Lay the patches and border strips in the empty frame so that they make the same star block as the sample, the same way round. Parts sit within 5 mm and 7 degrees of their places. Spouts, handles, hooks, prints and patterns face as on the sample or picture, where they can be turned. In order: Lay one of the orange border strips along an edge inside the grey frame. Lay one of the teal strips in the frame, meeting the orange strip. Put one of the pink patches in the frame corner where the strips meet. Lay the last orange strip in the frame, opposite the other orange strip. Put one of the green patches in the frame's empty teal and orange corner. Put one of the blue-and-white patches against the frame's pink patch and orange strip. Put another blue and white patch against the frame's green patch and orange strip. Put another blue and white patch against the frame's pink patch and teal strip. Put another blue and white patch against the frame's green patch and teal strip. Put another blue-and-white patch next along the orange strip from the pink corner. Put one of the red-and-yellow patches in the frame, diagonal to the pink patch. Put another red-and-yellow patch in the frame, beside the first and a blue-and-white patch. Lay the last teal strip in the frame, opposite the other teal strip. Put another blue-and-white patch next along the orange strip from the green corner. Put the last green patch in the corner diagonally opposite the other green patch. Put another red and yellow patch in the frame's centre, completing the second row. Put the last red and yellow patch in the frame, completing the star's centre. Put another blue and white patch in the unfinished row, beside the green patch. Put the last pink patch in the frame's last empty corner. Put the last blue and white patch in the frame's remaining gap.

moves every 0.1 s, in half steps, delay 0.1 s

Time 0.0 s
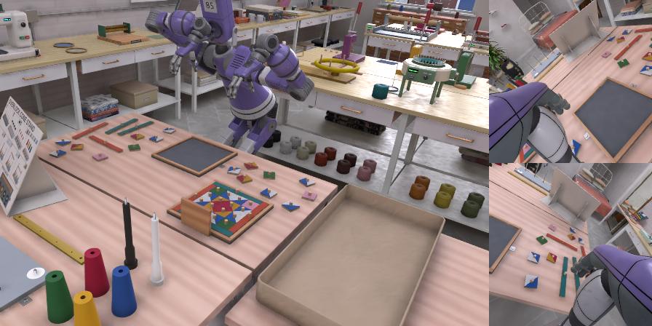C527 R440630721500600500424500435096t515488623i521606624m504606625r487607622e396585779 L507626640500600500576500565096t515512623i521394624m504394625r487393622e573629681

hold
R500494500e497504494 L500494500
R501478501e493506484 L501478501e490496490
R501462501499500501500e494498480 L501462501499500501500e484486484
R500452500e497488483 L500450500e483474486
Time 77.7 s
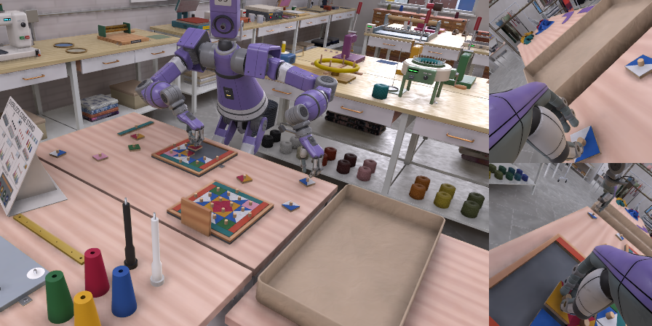C527 R461683638500600500591500459005t515537625i524555626m506557625r490541565e399652705 L575682585500600500432500573023t515472624i524435626m506434625r490460566e596626669

Le487572510
Le480582508
Le470586507
Le463586506
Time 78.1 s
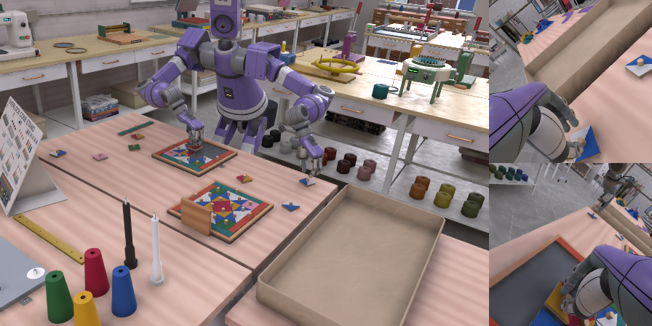C527 R461683638500600500591500459005t515537625i524555626m506557625r490541565e399652705 L575682585500600500432499573023t515472624i524435626m506434625r490460566e593642671

Le455582503
Le449576500
Le441574497
Le435566494
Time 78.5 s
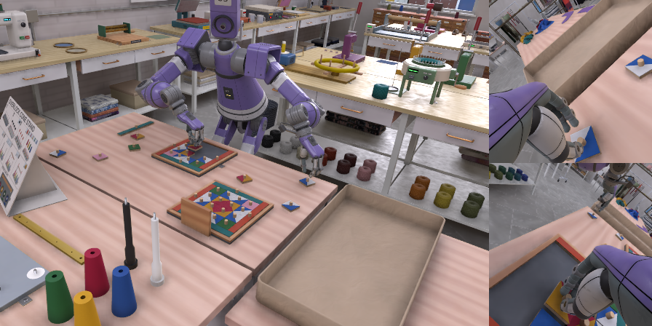C527 R461683638500600500591500459005t515537625i524555626m506557625r490541565e399652705 L575682585499600500432499573023t515472624i524435626m506434625r490460566e582658671

Le431560493
Le434548490
hold
L500500500
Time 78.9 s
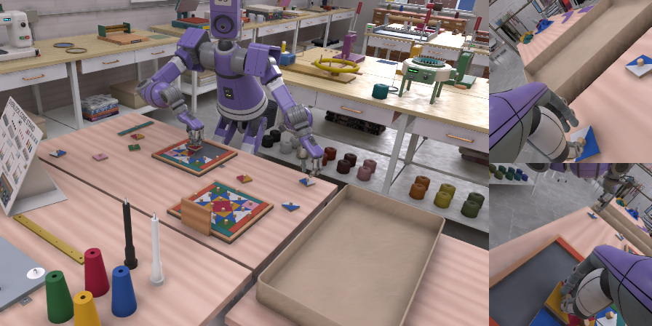C527 R461683638500600500591500459005t515537625i524555626m506557625r490541565e399652705 L575682585499600500432499573023t515472624i524435626m506434625r490460566e570668670

hold
hold
hold
R500504500500502503500
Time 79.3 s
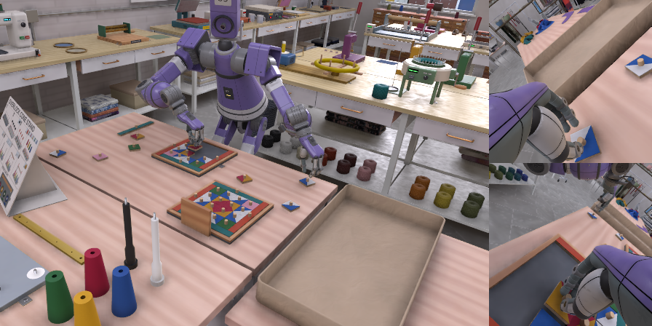C527 R461683638500600500591500459005t515537625i524555626m506557625r490541565e399652705 L575682585500600500432500573023t515472624i524435626m506434625r490460566e570668670

R503508500
R503512500
R500516500501500501500
R497514500
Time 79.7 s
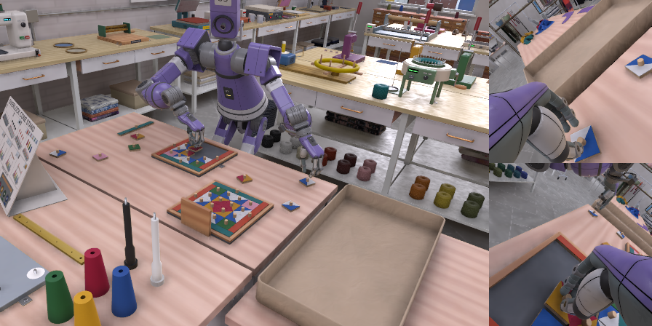C527 R461685638498600501591502458005t515537625i524555626m506557625r490541565e399653705 L575682585500600500432500573023t515472624i524435626m506434625r490460566e570668670

R494510500
R496508499500502500500
R499506499
R500504500
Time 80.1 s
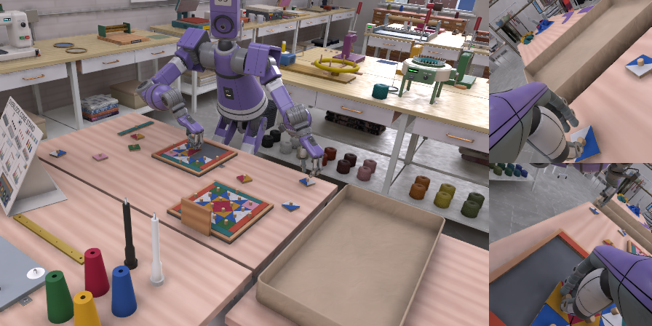C527 R460687638498600501591502458004t515537625i524555626m506557625r490541565e399653705 L575682585500600500432500573023t515472624i524435626m506434625r490460566e570668670

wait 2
R500502500t500501500i500499500
R500500500t501500500i500500501m500500501
Rt500499500i500501500m500501500
R500498500t500498500i500502500m500502500
R500496500t500498500i500504500m500503500
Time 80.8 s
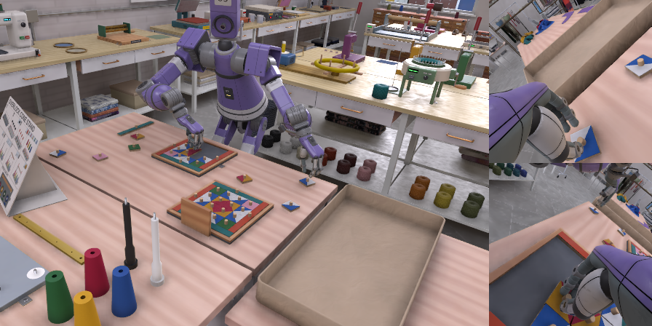C527 R460687638498600501591502458008t515535625i524557626m506558625r490541565e399653705 L575682585500600500432500573023t515472624i524435626m506434625r490460566e570668670

R500492500t500497500i500504500m500504500
R500482500t500493500i500509500m500508500r500500501
R497472500i500507499m500506500
R487466510500498500500
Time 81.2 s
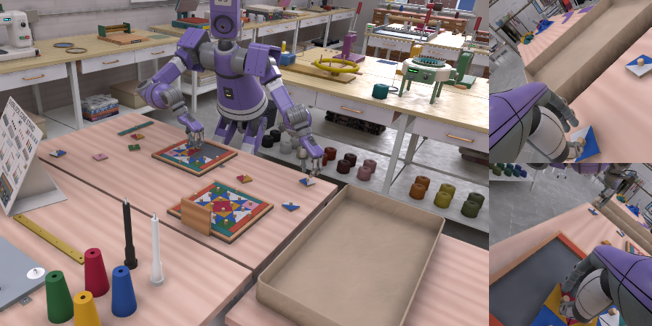C527 R460683638498600501591502458021t515529625i524564626m506565625r490541565e399652705 L575682585500600500432500573023t515472624i524435626m506434625r490460566e570668670

R472468520500494500500
R449476537500490500500
R428486552500486500500
R417494561501484499500
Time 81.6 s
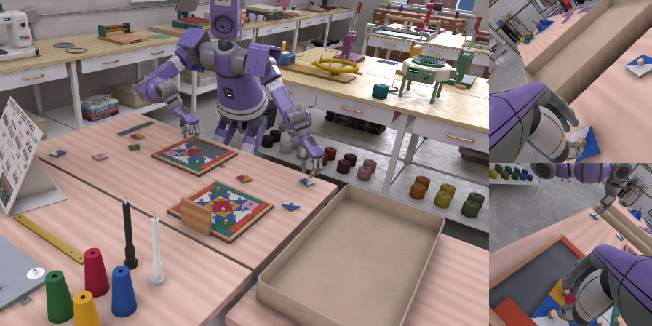C527 R450678645498600500593502464023t514528625i524566625m506566626r490541565e391650711 L575682585500600500432500573023t515472624i524435626m506434625r490460566e570668670

R411498564501484499500
R407500565501484499500
R411502564500482500500
R411502564500482500500e460480571
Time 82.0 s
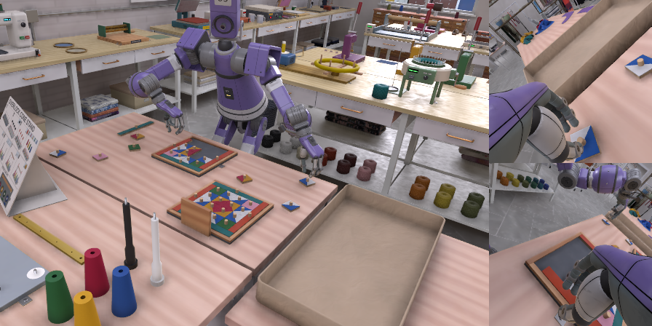C527 R431678658499600500597501475023t514528625i524566625m506566626r490541565e381648727 L575682585500600500432500573023t515472624i524435626m506434625r490460566e570668670

R411500564501482499500e465476569
R409500565503484500500
R411502564503484500500
R408502564500482500500
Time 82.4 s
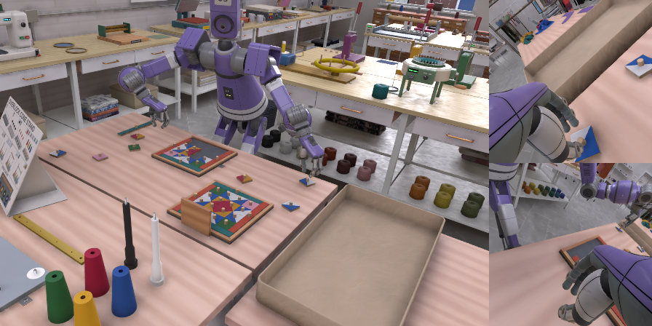C527 R410678674500600500599500489023t514528625i524566625m506566626r490541565e374644741 L575682585500600500432500573023t515472624i524435626m506434625r490460566e570668670

R411500564500482500500
R411500564500484500500
R415500562501484499500
R425504555503486500500
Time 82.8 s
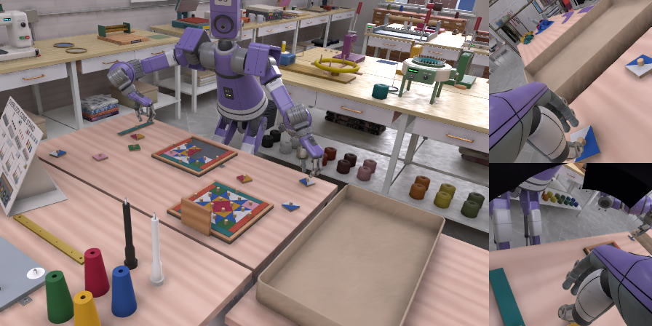C527 R392678687501600499600499501023t514528625i524566625m506566626r490541565e371639753 L575682585500600500432500573023t515472624i524435626m506434625r490460566e570668670

R442508541501490501500
R466518523501494501500
R484526510501496501500
R496522504
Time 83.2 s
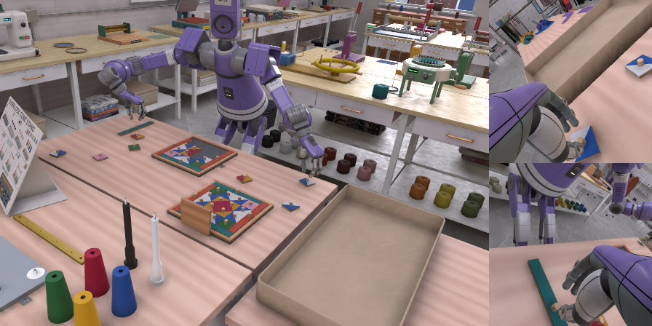C527 R385681691500600500600500505023t514528625i524566625m506566626r490541565e371638757 L575682585500600500432500573023t515472624i524435626m506434625r490460566e570668670

R500508500
hold
hold
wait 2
R501500499e497492500
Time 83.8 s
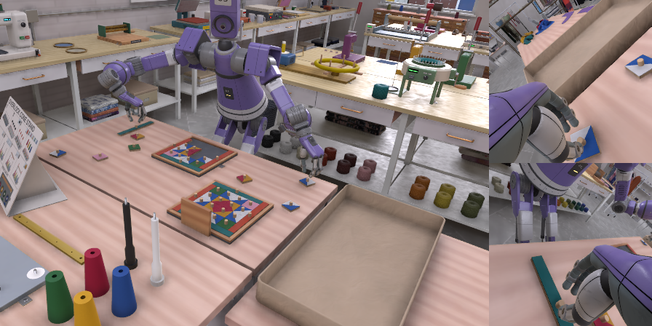C527 R385682691500600500600500505023t514528625i524566625m506566626r490541565e371638757 L575682585500600500432500573023t515472624i524435626m506434625r490460566e570668670

hold
hold
R500498500
hold
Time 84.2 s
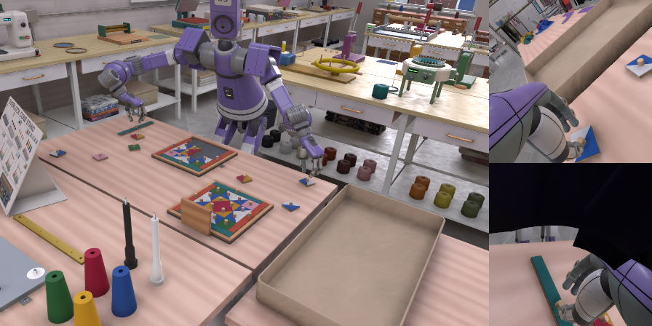C527 R385682691500600500600500505023t514528625i524566625m506566626r490541565e371637757 L575682585500600500432500573023t515472624i524435626m506434625r490460566e570668670

R500502500t501506500i500497500m500497500
R501516499t501508500i500495500m500495500
R501530499i500495500m500494500
R500532500t500507500i500495500m500494500
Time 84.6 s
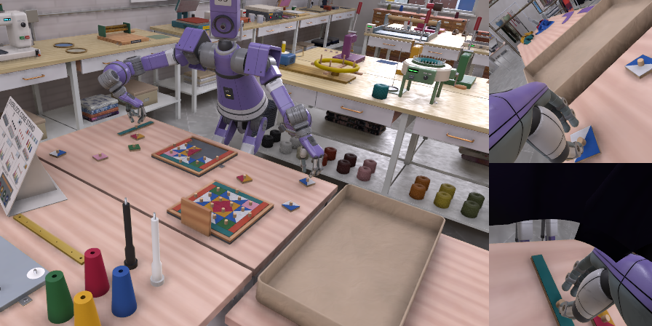C527 R386685691500600500600500505012t515535625i524562625m506561626r490541565e371638757 L575682585500600500432500573023t515472624i524435626m506434625r490460566e570668670

R500524500t500506500i500495500m500494500
R500514500t500506500i500495500m500494500
R500508500t500500499i500494500m500499500
Ri500494500m500500499
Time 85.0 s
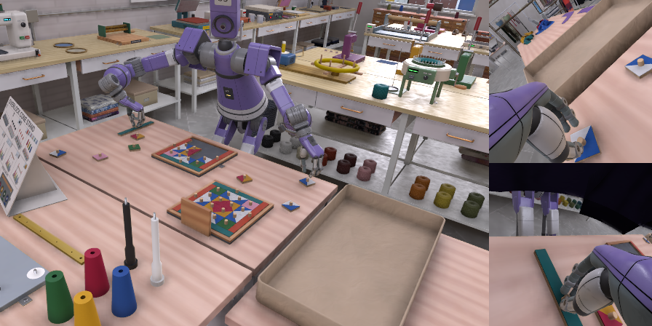C527 R385688691500600500600500505004t516537625i524555626m506557626r490541565e371639757 L575682585500600500432500573023t515472624i524435626m506434625r490460566e570668670

Rt500505499i499499500m500497499
Rt500506499
Ri499501499r500500499
R501500499
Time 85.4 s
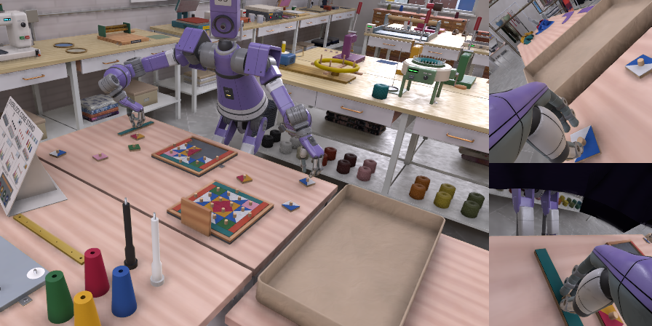C527 R385688691500600500600500505003t516538625i524556626m507557626r490541565e371639757 L575682585500600500432500573023t515472624i524435626m506434625r490460566e570668670

R501482499
R503462500
R511446497500506500500
R524446490500512500500
